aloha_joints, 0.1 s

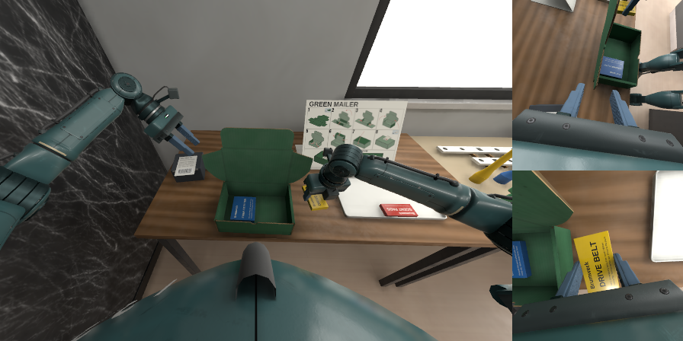R joints 57 50 -70 113 57 -84 52, 452 -197 100, 24 4 -97, 13 -99 0, 53. L joints 68 42 -53 73 102 -92 -64, 542 201 238, -6 -60 -80, -100 6 3, 46. Torso joints 414. Base. Head 0 45. Camera 110 0 564, 71 0 -71, 0 -100 0
[1.192, 0.726, -0.923, 1.279, 1.786, -1.611, -1.118, 0.42, 0.988, 0.867, -1.219, 1.978, 1.002, -1.461, 0.908, 0.48, 0.414, 0.000, 0.000, 0.000, 0.000, 0.787]

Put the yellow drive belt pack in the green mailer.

[1.192, 0.726, -0.922, 1.279, 1.786, -1.610, -1.118, 0.42, 1.048, 0.705, -1.236, 2.006, 0.982, -1.610, 1.140, 0.44, 0.414, 0.000, 0.000, 0.000, 0.001, 0.786]
